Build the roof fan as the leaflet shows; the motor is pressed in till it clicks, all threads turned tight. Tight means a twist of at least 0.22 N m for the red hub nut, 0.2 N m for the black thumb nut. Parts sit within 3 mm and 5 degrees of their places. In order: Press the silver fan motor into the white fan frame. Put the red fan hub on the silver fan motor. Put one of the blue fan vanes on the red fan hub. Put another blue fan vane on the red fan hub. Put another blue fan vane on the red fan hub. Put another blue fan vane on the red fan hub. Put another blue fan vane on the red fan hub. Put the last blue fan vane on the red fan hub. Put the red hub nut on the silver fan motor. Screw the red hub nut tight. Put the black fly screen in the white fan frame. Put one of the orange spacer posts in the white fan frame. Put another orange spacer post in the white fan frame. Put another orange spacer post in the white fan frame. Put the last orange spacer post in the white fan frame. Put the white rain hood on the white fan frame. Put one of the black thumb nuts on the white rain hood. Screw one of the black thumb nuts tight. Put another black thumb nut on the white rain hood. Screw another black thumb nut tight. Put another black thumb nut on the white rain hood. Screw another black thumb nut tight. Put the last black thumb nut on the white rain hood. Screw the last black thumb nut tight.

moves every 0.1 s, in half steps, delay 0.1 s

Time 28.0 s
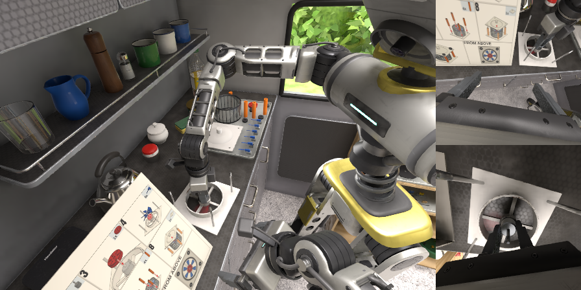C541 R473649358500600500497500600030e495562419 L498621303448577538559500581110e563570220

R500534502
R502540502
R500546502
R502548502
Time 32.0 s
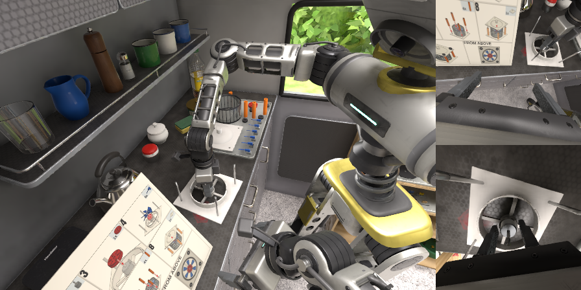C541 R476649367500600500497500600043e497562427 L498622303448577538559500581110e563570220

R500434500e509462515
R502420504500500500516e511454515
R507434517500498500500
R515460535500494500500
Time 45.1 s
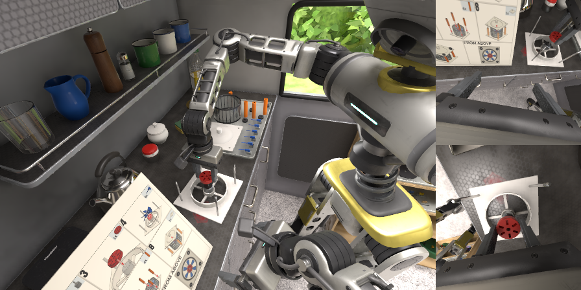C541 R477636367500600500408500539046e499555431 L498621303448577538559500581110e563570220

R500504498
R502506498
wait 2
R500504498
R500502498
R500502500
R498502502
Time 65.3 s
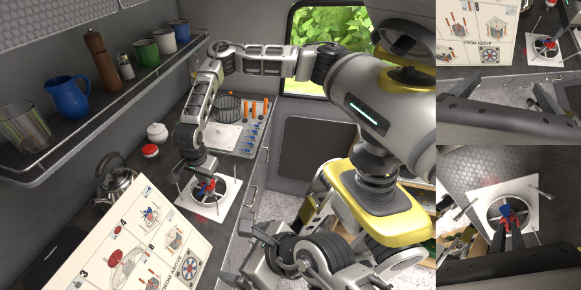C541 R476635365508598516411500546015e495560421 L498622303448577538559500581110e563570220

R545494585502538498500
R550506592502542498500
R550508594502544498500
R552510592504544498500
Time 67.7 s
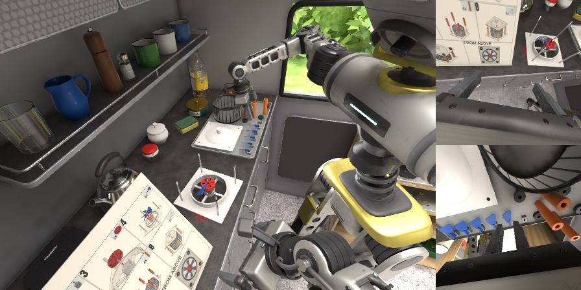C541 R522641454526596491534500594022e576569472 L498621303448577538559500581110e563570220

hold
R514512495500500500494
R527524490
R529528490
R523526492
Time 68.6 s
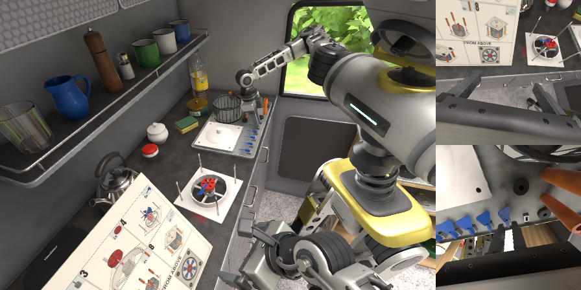C541 R529649451526596491534500594016e580568472 L498621303448577538559500581110e563570220

hold
R500500500500500500484
hold
hold
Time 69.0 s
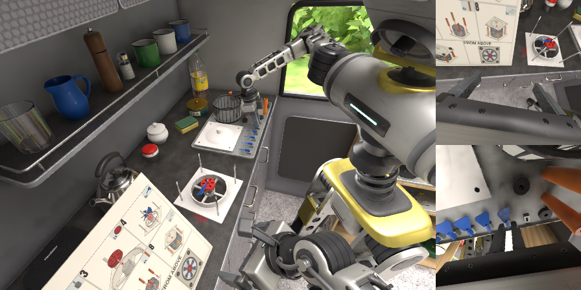C541 R530649451526596491534500594003e580568472 L498622303448577538559500581110e563570220

hold
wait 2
R498486500
R498472500e514506497
R500462500
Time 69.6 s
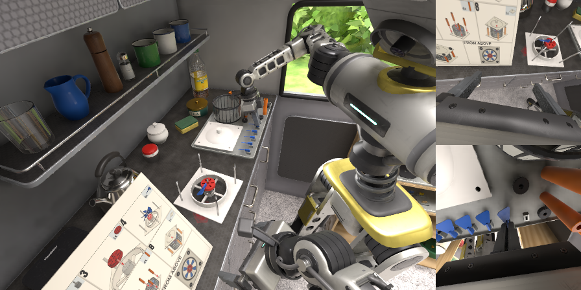C541 R529647452526596491534500594003e580568472 L498622303448577538559500581110e563570220

R500454498500498500500
R493440493500486500500
R481432484500470500500
R463452469500448498500e443498511
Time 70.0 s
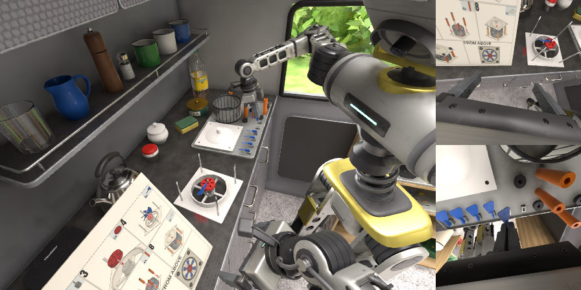C541 R528635450526596493527500596003e583569471 L498621303448577538559500581110e563570220

R450480458500430498500
R442494453500422500500
R444496453500422500500
R442496453500422500500
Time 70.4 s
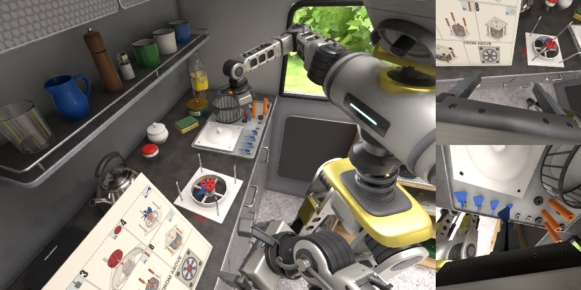C541 R517631441527596507475500597003e567566473 L498622303448577538559500581110e563570220

R442498451500420500500
R440496451498420500500
R440496451498422500500
R444496449500422502500
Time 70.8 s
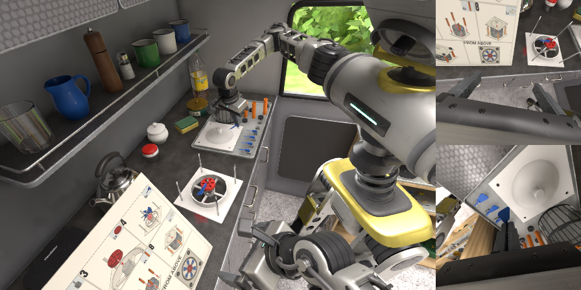C541 R505630430519596521424501565003e546564470 L498622303448577538559500581110e563570220

R445496446500420502500e429488472 Le500502500
R451494442500420500500e435486471
R457494439500422500500e441490469
R462494435498422500500e447490466
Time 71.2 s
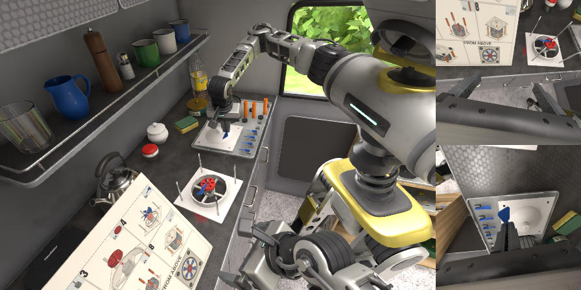C541 R493629418503596528401500511003e530561464 L498621303448577538559500581110e563570220

R468494432498422500500e453488468
R474494428500420500500
R480492425500420500500
R485492421498422500500
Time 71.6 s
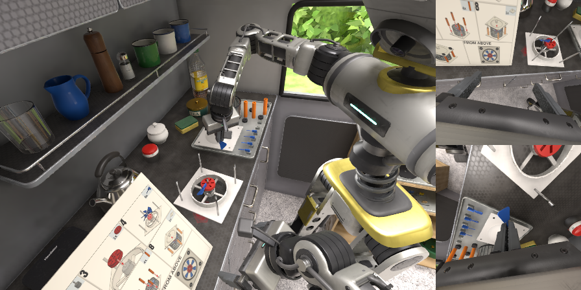C541 R487627402487596525412500453003e519559456 L498622303448577538559500581110e563570220

R491492418498422500500
R491492416500420500500e463486461
R493492416500422500500
R494492422498426500500
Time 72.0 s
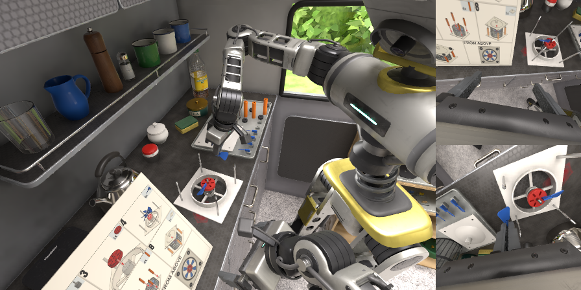C541 R485626384476596513454501411003e511557448 L498621303448577538559500581110e563570220

R496492430498432500500
R497496442500446500500
R498506456500458500500
R498526474500476500500
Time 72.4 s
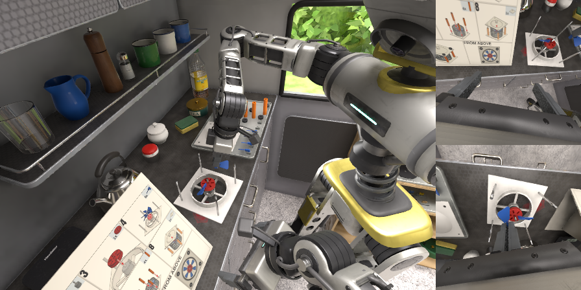C541 R485625370473596501499500400003e505556441 L498621303448577538559500581110e563570220

R499540490500492500500
R500532500
R500516500498500500500
R500506500
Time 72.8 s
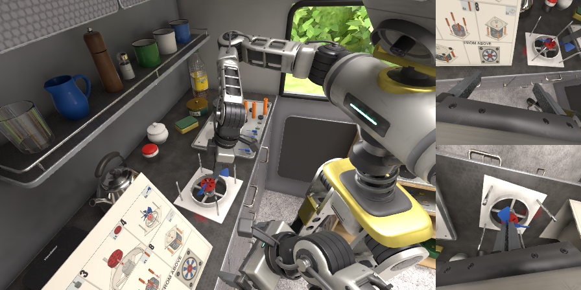C541 R484631368473596499506500400003e503559438 L498622303448577538559500581110e563570220

hold
hold
R488510499502502498500
R476520498502502496500e493504491
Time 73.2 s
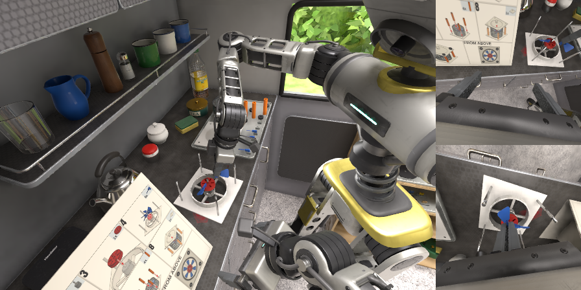C541 R484632368473596498506500400003e503560438 L498621303448577538559500581110e563570220

R480526498500500496500e493502489
R490524499500500498500e496506494
R498518500
R500516500
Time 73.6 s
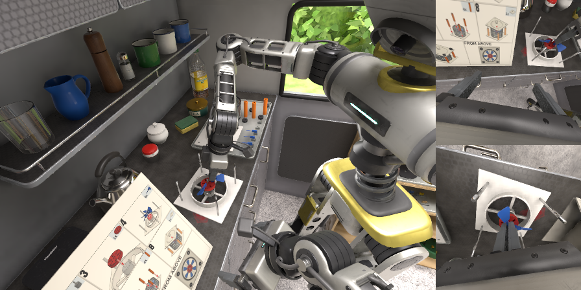C541 R481637367475597499505500400003e502560436 L498621303448577538559500581110e563570220

R500514500
R500514500500498500500
R500508500
hold
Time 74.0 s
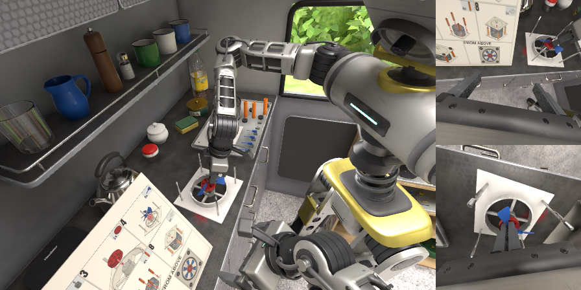C541 R480640367475597499506500400003e502562436 L498622303448577538559500581110e563570220

hold
R500502500500500500510
hold
hold
hold
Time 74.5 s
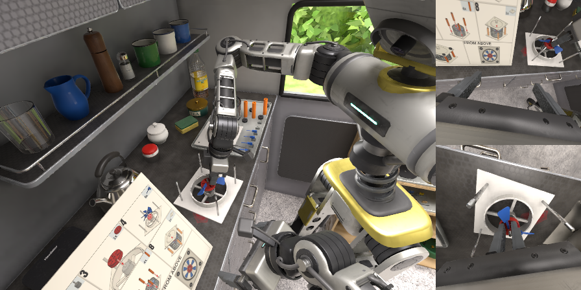C541 R481640367475597499506500400013e502563436 L498621303448577538559500581110e563570220

R502490500
R502472500
R505464508500514500509
R510470519500538502500
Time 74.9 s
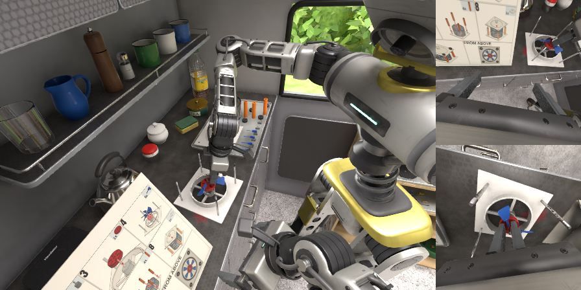C541 R481637367475597499506500400013e502561436 L498622303448577538559500581110e563570220

R513482531500558504500
R515494539500570504500
R518502543502578504500
R520506543502580506500e500504500
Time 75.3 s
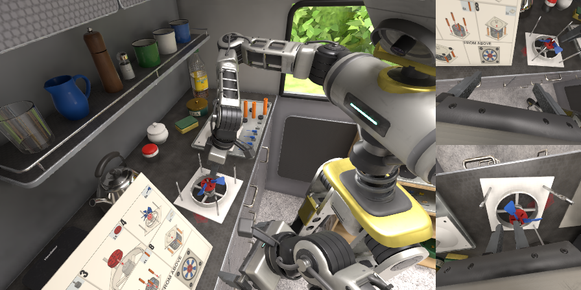C541 R483633374474596509468500405022e503561438 L498622303448577538559500581110e563570220

R519506541504580506500e498502498
R521504540504580504500e500506500
R521506540504580502500
R523506540504578502500
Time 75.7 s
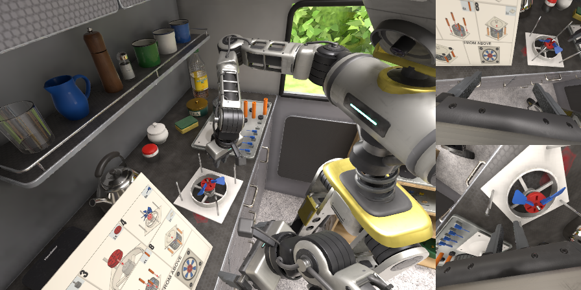C541 R488634383481595525420500440022e503562438 L498621303448577538559500581110e563570220

R523506540506578501500
R523506540506580500500
R525506538504580500500
R525504536504580500500e518504523
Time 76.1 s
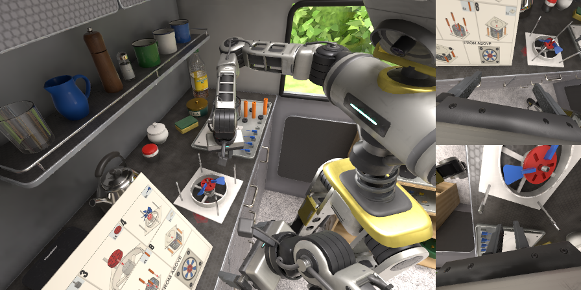C541 R493636392499594535400500496022e505565441 L498621303448577538559500581110e563570220

R525506534506578498500e518500523
R525506534506578498500
R525506534504580498500
R525504532504580496500
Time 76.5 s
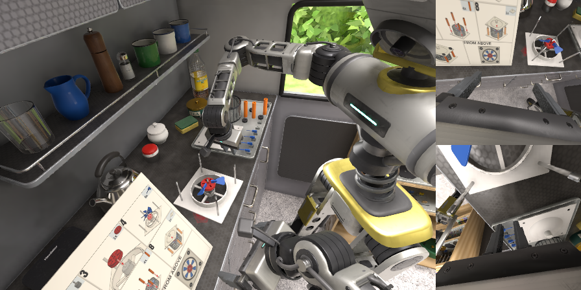C541 R498637399520592532415500553022e510566447 L498622303448577538559500581110e563570220

R523504530504578496500
R522506528504578496500
R522506528502578496500
R520506528502578496500
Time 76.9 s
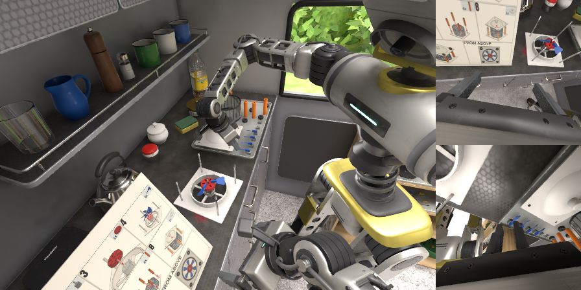C541 R503638406539591517461500592022e519567456 L498622303448577538559500581110e563570220

R518504527500574494500
R514504523500566494500
R511504517500552496500
R507502511500536498500
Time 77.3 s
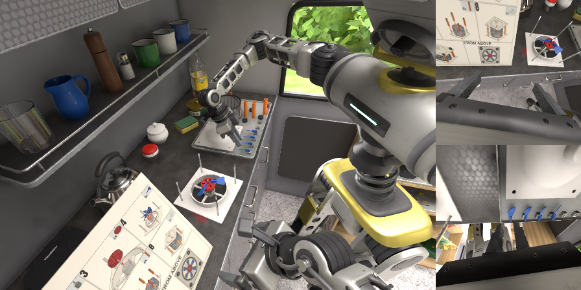C541 R507639412545589493515500599022e531567464 L498621303448577538559500581110e563570220

R505504508500522500500
R502506504
R500506500
hold
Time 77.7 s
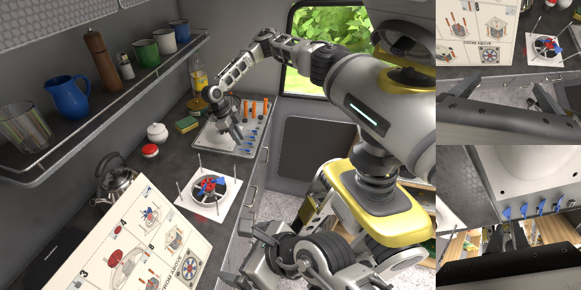C541 R508640414543589484534500594022e536567467 L498621303448577538559500581110e563570220

R500502500
hold
hold
hold
R514512497500500500494
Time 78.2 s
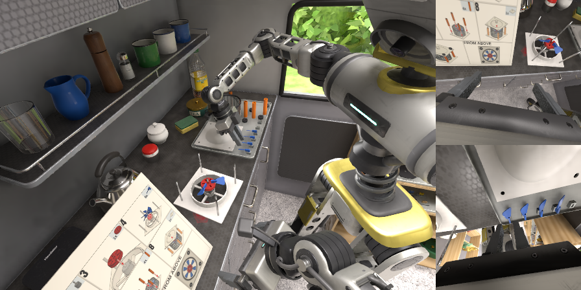C541 R508640414543589485533500594022e536567466 L498622303448577538559500581110e563570220

R528524494
R529528492
R523526492
R518524495
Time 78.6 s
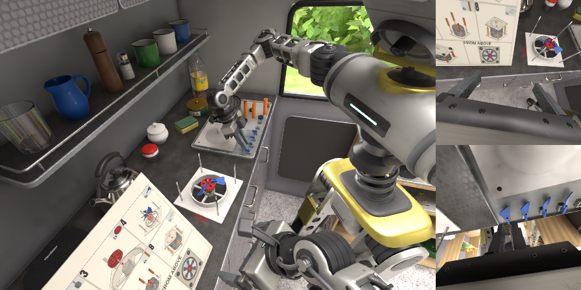C541 R513645413543589485533500594016e537567467 L498621303448577538559500581110e563570220

R510520497
R506512500
hold
R500500500
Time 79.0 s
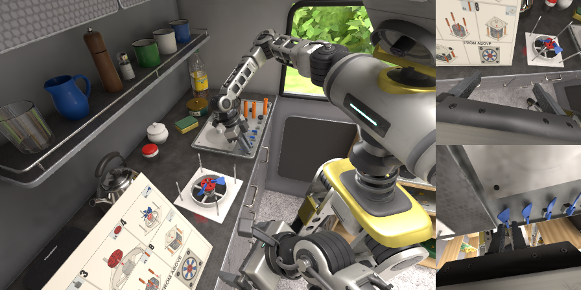C541 R515649412543589485533500594016e537568467 L498622303448577538559500581110e563570220

R498500500500500500484
hold
hold
R500500500
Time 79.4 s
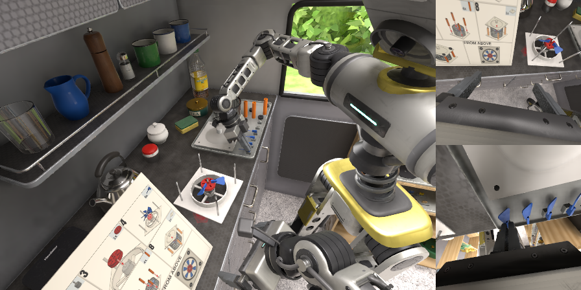C541 R515649412543589485533500594003e537568467 L498621303448577538559500581110e563570220

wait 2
R500486500
R500472500
R500460500
R498452496500502498500
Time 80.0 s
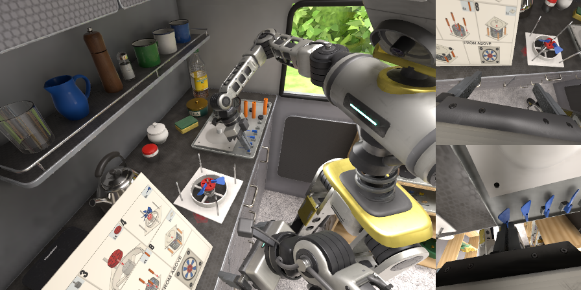C541 R515646412543589485533500594003e538568467 L498622303448577538559500581110e563570220

R480442482500508498500
R461438465500518500500e475488492
R439450447500526500500e454488482
R426466432500532500500e435492469
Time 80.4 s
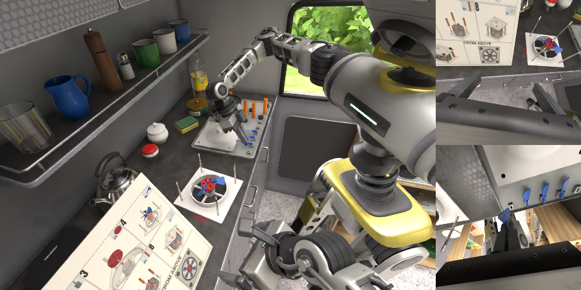C541 R511634408542589482540500592003e537565467 L498621303448577538559500581110e563570220

R420476426500534500500
R418476427500536500500
R418474427498536500500
R420474428498534502500
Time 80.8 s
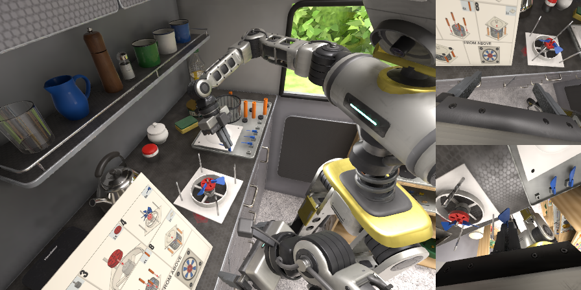C541 R494627393537589472561499579003e523564459 L498622303448577538559500581110e563570220

R426478436500532502500
R435484445500528502500
R448500456500522502500
R461516465500516500500
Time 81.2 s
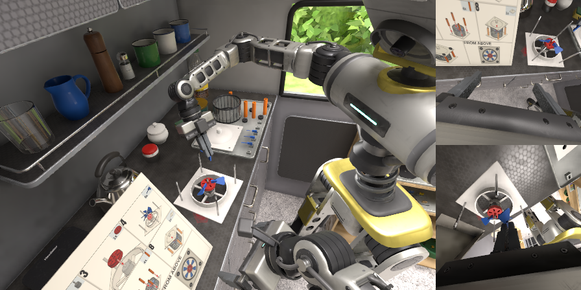C541 R478622378529589464578500562003e512564450 L498622303448577538559500581110e563570220

R476536480498510500500e482508479
R491548493
R500536500
R500518502
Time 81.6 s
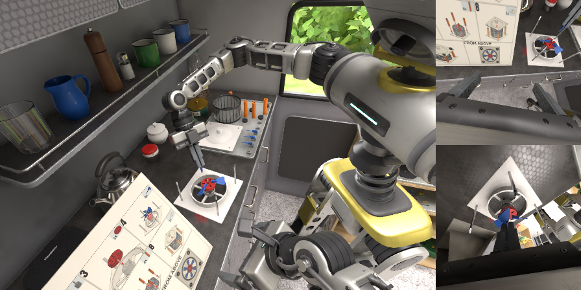C541 R473629373526588461583500556003e508566445 L498621303448577538559500581110e563570220

hold
hold
R502500500
hold
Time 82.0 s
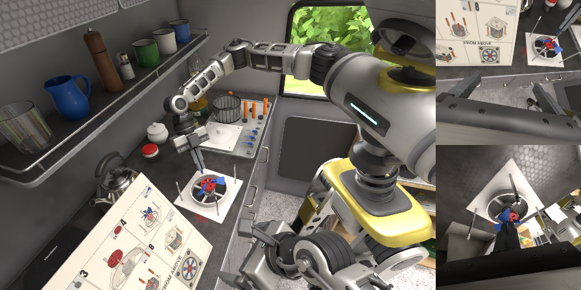C541 R473631373526588461583500556003e508567445 L498622303448577538559500581110e563570220

R500500500
hold
R502502498502500500500
R509510489504500502500
R515518483
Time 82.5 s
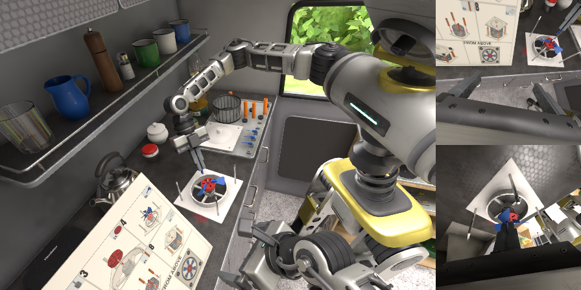C541 R473632373526589462583500556003e508567445 L498622303448577538559500581110e563570220

R513524485502500502500
R505524492
R502520498
R500514500
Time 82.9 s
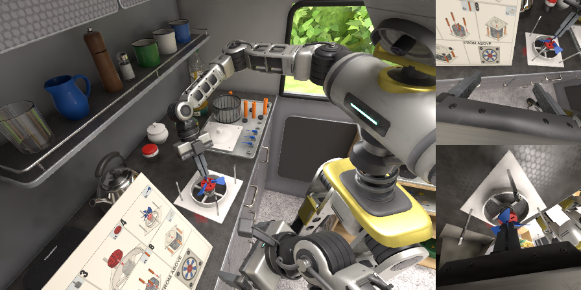C541 R475636370525590463583500556003e507568443 L498621303448577538559500581110e563570220

R500514500
R500516500
R500510500
hold
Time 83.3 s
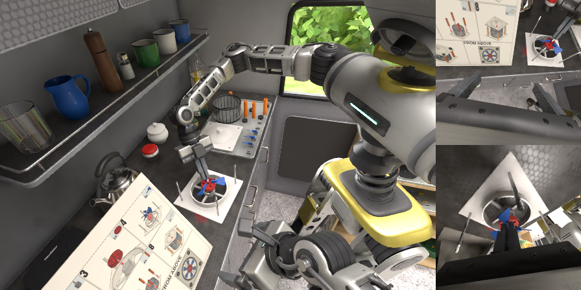C541 R475639370525590463583500556003e507570443 L498622303448577538559500581110e563570220

hold
R500502500500502500510
hold
hold
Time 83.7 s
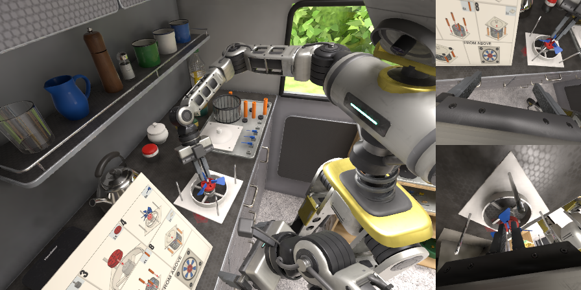C541 R475640370524590463584500555013e507570443 L498622303448577538559500581110e563570220

hold
R500488500
R498472504
R503464516500496500509
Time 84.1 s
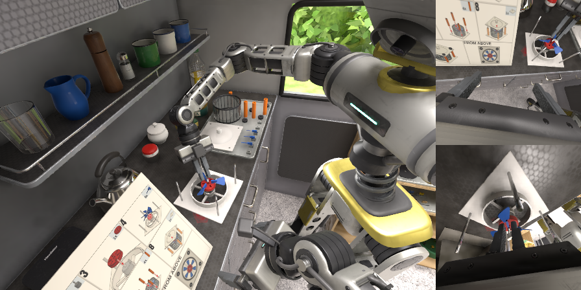C541 R475638370524590463584500555013e507570443 L498622303448577538559500581110e563570220

R519468533500488500500
R532480544500484500500
R536494549500482500500
R543504561500478500500
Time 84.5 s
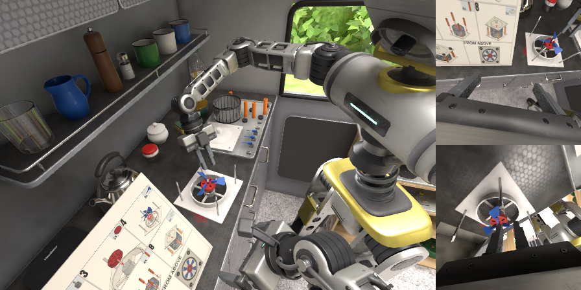C541 R480632378527590465578500562022e511567448 L498621303448577538559500581110e563570220

R553512576500474498500
R559514585500472498500
R564514589500470498500
R564514589500468498500
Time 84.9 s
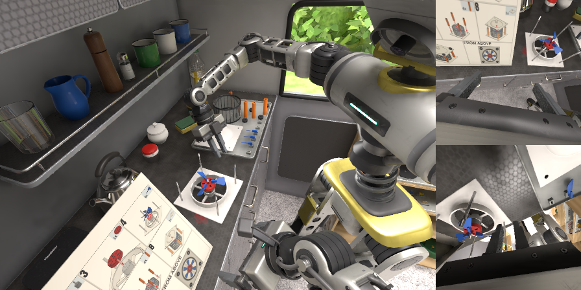C541 R491635395534590471565500576022e521567458 L498621303448577538559500581110e563570220

R564514589500468498500
R561512587500470498500
R557512586500470498500
R550512572500474498500
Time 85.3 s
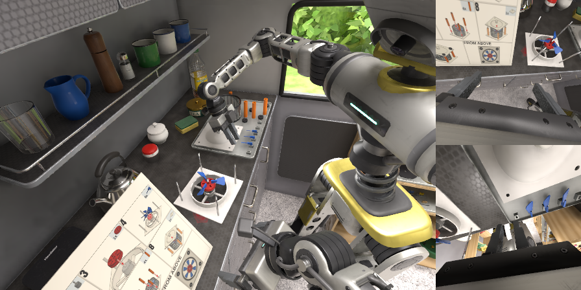C541 R504638414541589479545500589022e535566466 L498621303448577538559500581110e563570220

R539508553500480498500
R523508534500488500500
R509508515
R500506502
